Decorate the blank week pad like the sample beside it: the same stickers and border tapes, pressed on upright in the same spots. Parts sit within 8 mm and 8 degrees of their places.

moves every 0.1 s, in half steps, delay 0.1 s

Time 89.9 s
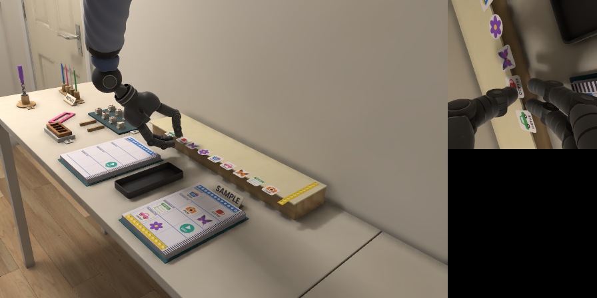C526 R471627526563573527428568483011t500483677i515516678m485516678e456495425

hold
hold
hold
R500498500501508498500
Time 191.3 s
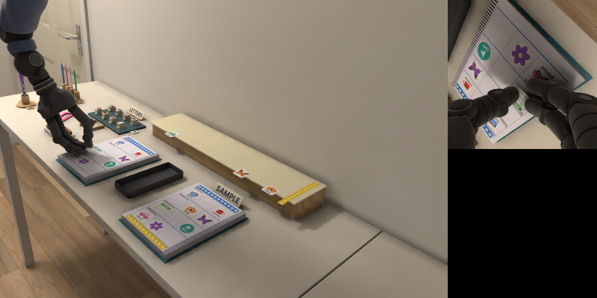C526 R406633519548587494413549512008t500484677i515515678m485514678e421479478

R512466502
R528448505e512458472
R542442508500502500500e513452467
R552458503499510497500
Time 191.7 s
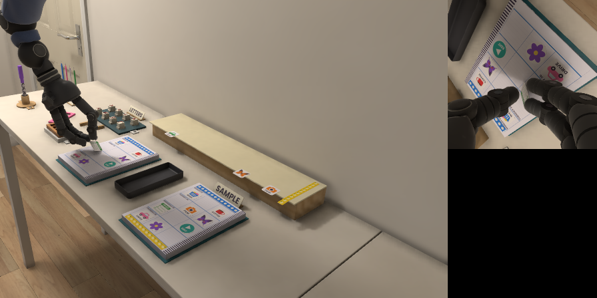C526 R410625519548587494414549512008t500484677i515515678m485514678e422474475

R558480497499518496500
R556496490499520496500
R552500484498522495500
R543500481498518495500
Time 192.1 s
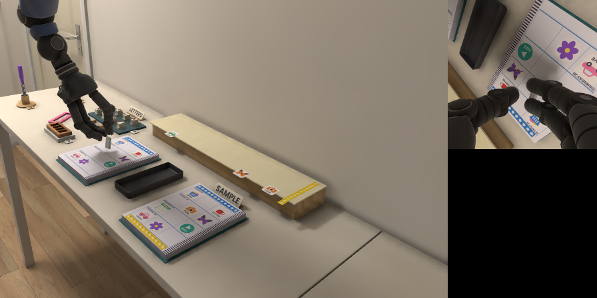C526 R423621518549586487417551523008t500484677i515515678m485514678e426470470

R529500484499514496500
R512498489
hold
hold
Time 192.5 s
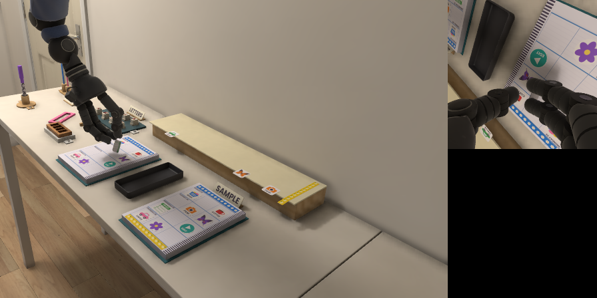C526 R429621514549585482420553529008t500484677i515515678m485514678e428472468

hold
hold
R484502503
R471506505499500502500
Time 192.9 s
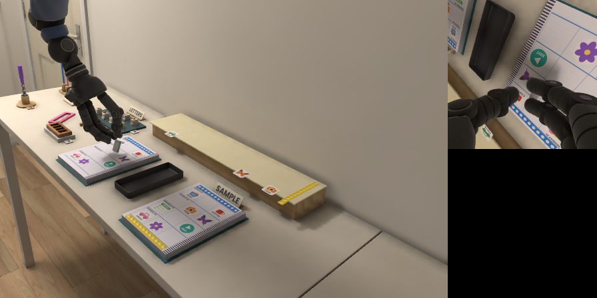C526 R429621515550585482420553529008t500484677i515515678m485514678e428472468

R458508507501500503500e487510519
R451506509
R451504509
R458506507499500502500
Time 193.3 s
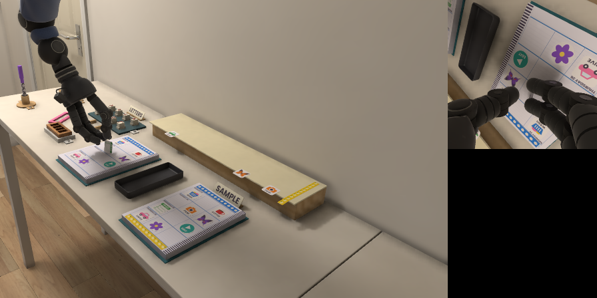C526 R420624516549586483420552529008t500484677i515515678m485514678e425473472

R462508506501500504500
R465510505
R466514505501500503500
R468516506
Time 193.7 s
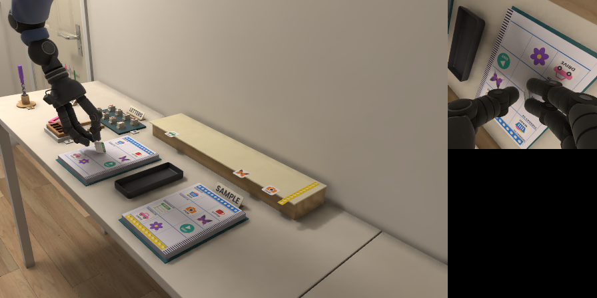C526 R412626517547587483419550529008t500484677i515515678m485514678e423476475

R471518505501500503500
R475520504
R480520502
R482516502
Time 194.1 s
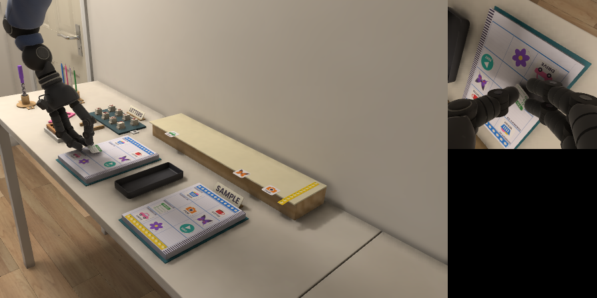C526 R406631518546587484418549530008t500484677i515515678m485514678e421480478

R489508502
hold
R498498499
hold
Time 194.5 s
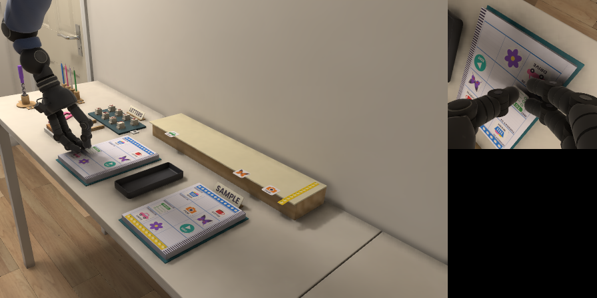C526 R405633519546587484418549530008t500484677i515515678m485514678e420482480

hold
hold
R493502502501498509500e517496482
R493506502502494518500
R502506501504494527500
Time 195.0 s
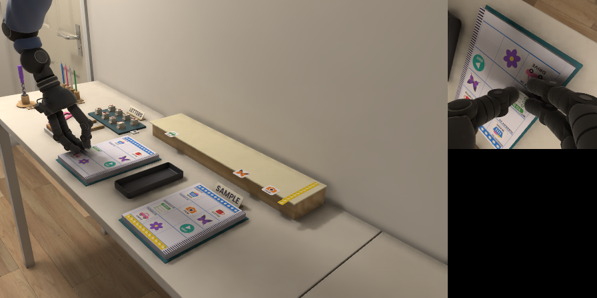C526 R404633519543589484416546530008t500484677i515515678m485514678e422482478

R507504498505494534500
R511500498505496534500
R511498499505498534500
R506498500504498531500m500502501
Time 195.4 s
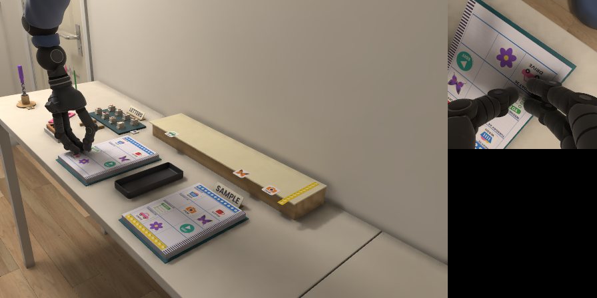C526 R405635519523597488407526527007t500484677i515514678m485513678e435483463

R504498499504500527500
R500498500503500516500
hold
R497498501
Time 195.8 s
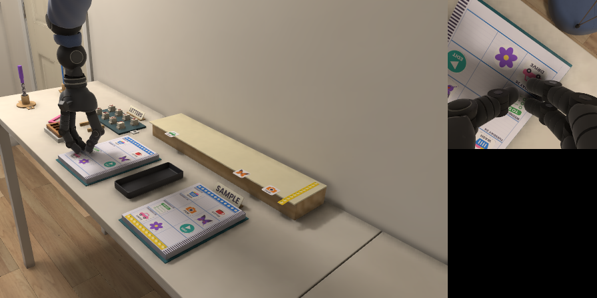C526 R406635519505599491404507527007t500484677i515514678m485514678e444485450

hold
hold
hold
hold
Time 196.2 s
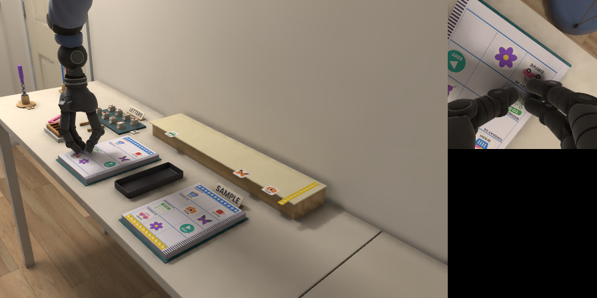C526 R406635519505600492404507527007t500484677i515514678m485514678e444485449

R498498499m500501500
hold
hold
hold
R496498501500512500500
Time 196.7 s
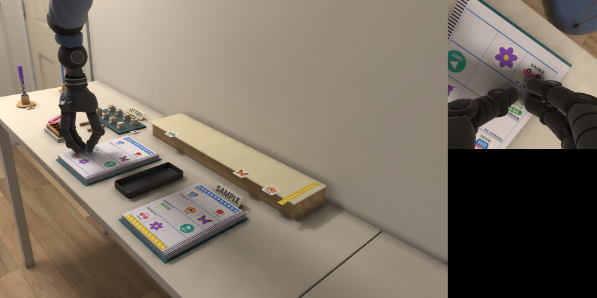C526 R406635519505600492404507527008t500484677i515514678m485514678e444485449

R494498500500524500500e503510499
R494498498500528500500
R494498498500526500500m500499500
R496500501500516500500
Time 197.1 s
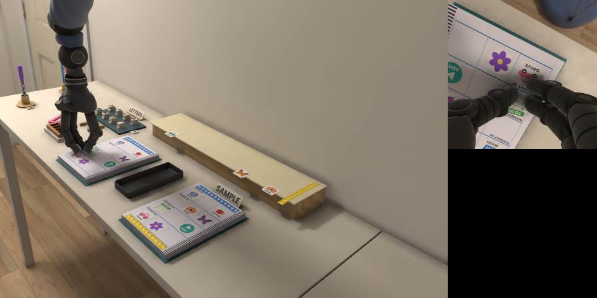C526 R406635518503600491410507543008t500484677i515514678m485515678e445487448

hold
hold
R498498499
hold
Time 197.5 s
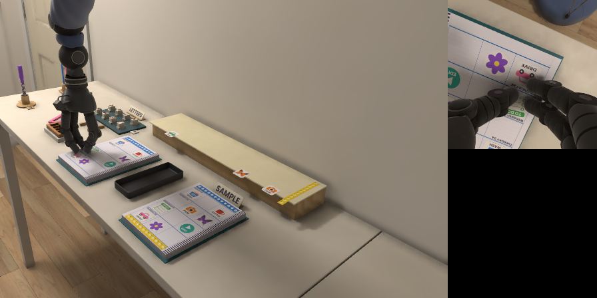C526 R405635518503600491412507547007t500484677i515514678m485514678e445488448

R497496501498496499500
R498496506499494497500
R498496512499490497500
R500498519499488497500
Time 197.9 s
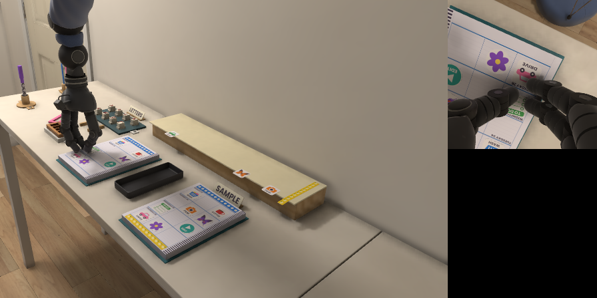C526 R406634519504599490410508544007t500484677i515514678m485514678e445487449

R503498522499486496500
R508498520499486496500
R513496513499486497500
R518496504500486500500
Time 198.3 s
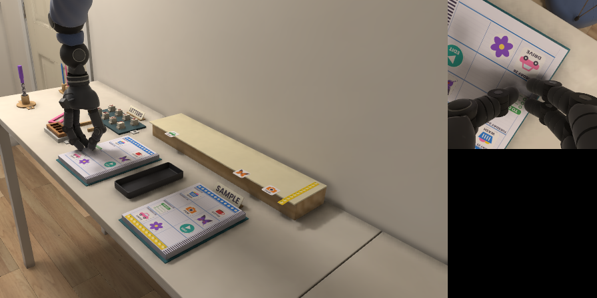C526 R408635523507599490406510534007t500484677i515514678m485514678e442486453

R520498496500486500500
R520498492501486498500e503490492
R511498487501484498500e503488491
R502498482500484500500e507492485
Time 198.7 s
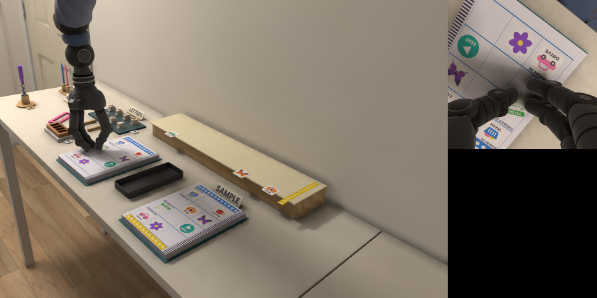C526 R413634522509599491403510523007t500484677i515514678m485514678e442484452

R495498477500486500500
R493496478500486500500
R486498487499490502500
R480498497501496503500
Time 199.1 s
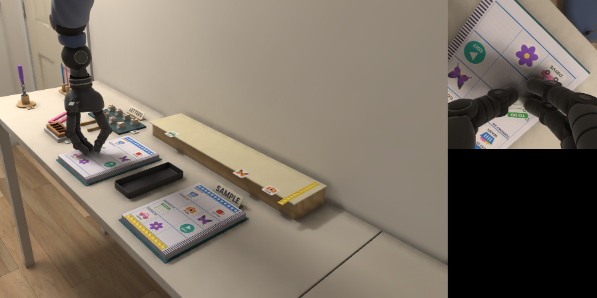C526 R412634518509599492401510512007t500484677i515514678m485514678e443482450

R475500504501498504500
R477500507
R485498506499500502500
R493498502
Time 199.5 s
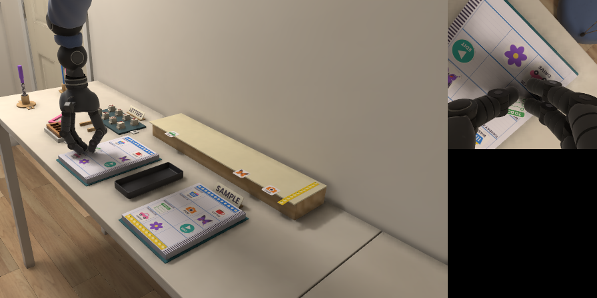C526 R407635518507599492401507511007t500484677i515514678m485513678e443483450

hold
hold
Rm500501500
hold
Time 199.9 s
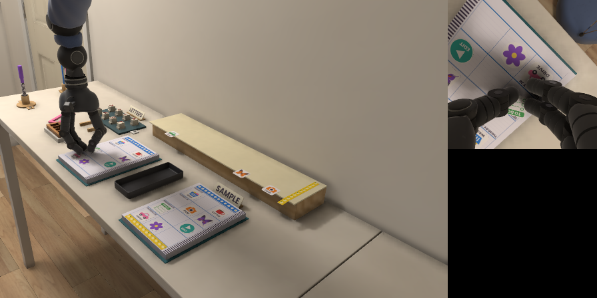C526 R407635518506600492401507511007t500484677i515514678m485513678e443483450

R496498499500502500500
R494496498501510498500
R494496498499520496500
R494496498499530497500
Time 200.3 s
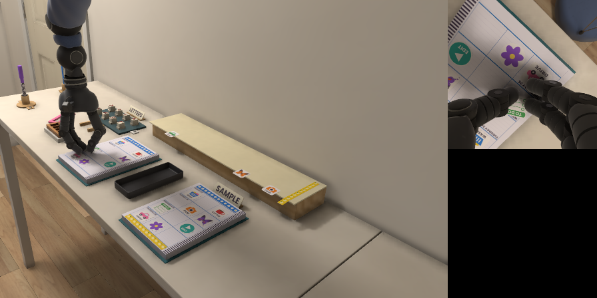C526 R407634518507599492402508516007t500484677i515514678m485514678e444483450

R494498498498534499500e506512496
R494498498500536500500
R492498499500536500500
R494498500500536500500
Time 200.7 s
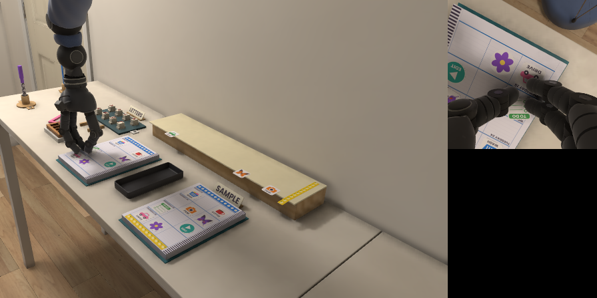C526 R406634518505599490409508541007t500484677i515514678m485514678e444486449

R494498500500536500500
R494498500500532500500e503512497
R493496502500526500500
R495496502
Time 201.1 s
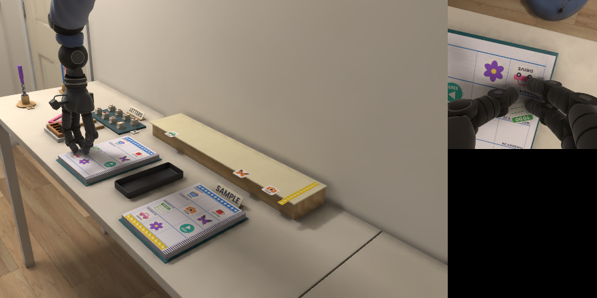C526 R405634517502599490423508563007t500484677i515514678m485514678e446489448

hold
R500498500498490499500
R500498500498480499500
R500498500500478500500
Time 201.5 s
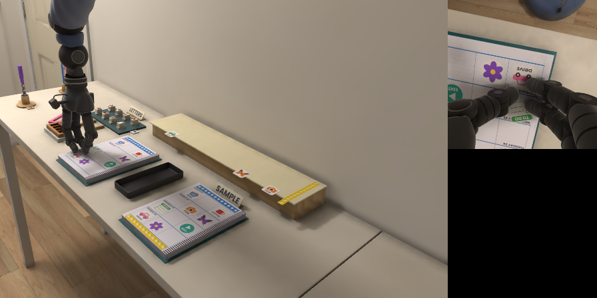C526 R405634518502599489422509562007t500484677i515514678m485514678e446489448

R500498500500480500500
R500498500501488498500
hold
hold
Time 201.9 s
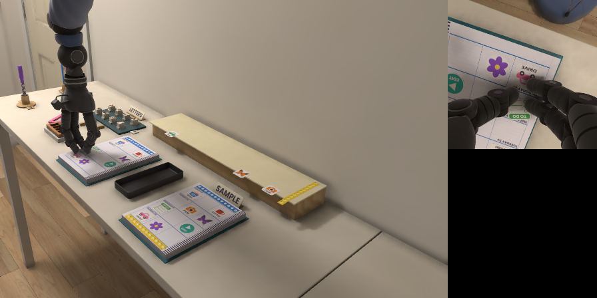C526 R406634517504599490415509552007t500484677i515514678m485514678e445488449

R494498500500514500500
R492498499500530500500
R492498499500536500500
R494496500500536500500e508514490
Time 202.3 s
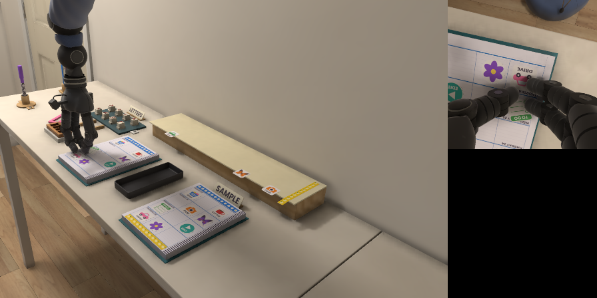C526 R405635517502599489424509564007t500484677i515514678m485514678e446489448

R493498502500536500500
R492498504500536500500
R491498501500536500500
R493498502500534500500
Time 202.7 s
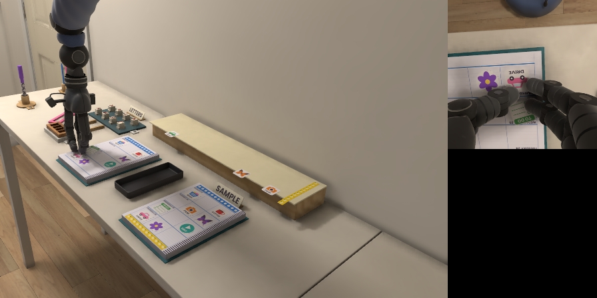C526 R404634518499599489444509583007t500484677i515514678m485514678e447493446

R496498501500520500500
hold
R498498499500490500500e496492505
R500498500500476500500
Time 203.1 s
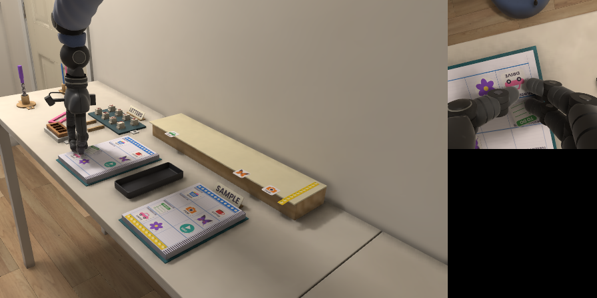C526 R403634518498599489454509589007t500484677i515514678m485514678e448495444

R501496498500468500500
R501498498500466500500
R503498499500464500500
R502498501500464500500
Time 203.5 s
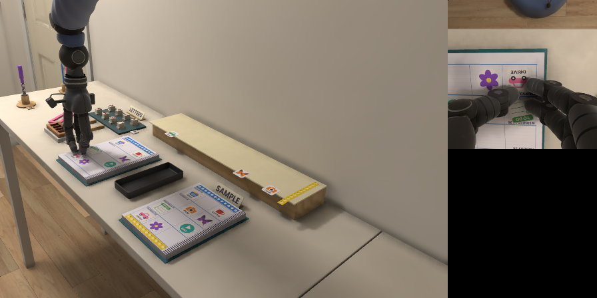C526 R404634517500599489434508575007t500484677i515514678m485514678e447492446

R502498501500466500500e492482510
R502498501501468498500
R502496501501472498500
R500498500500478500500
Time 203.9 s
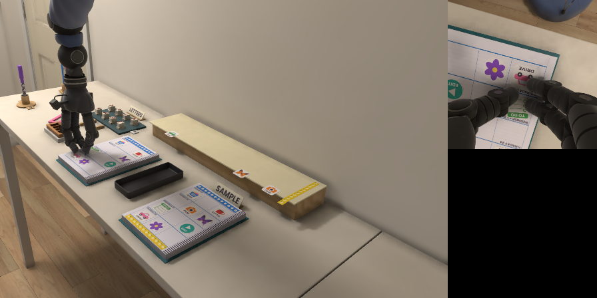C526 R405634517503599490417508556007t500484677i515514678m485514678e445488448

R500500500500488500500
hold
hold
hold
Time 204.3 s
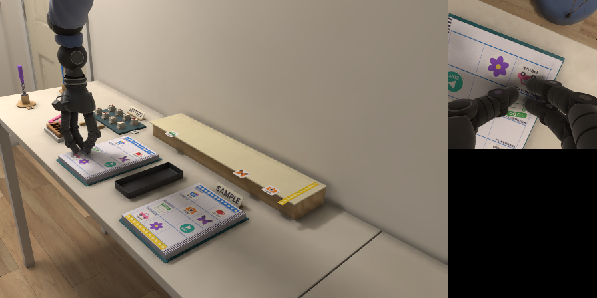C526 R406635517504599490413508549007t500484677i515514678m485514678e445487448

hold
R496496501498500495500
R493496502496500488500
R490494503493498483500
R489492502491498476500
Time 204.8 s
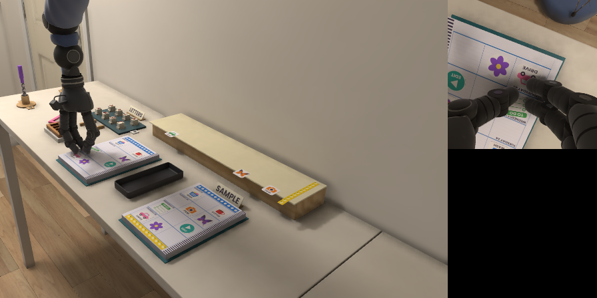C526 R405634517510599488414514548007t500484677i515514678m485514678e443486452

R488490504489498471500
R490486505488500466500e425484595
R496476505486500466500e406464601
R506460506486498468500e399444592
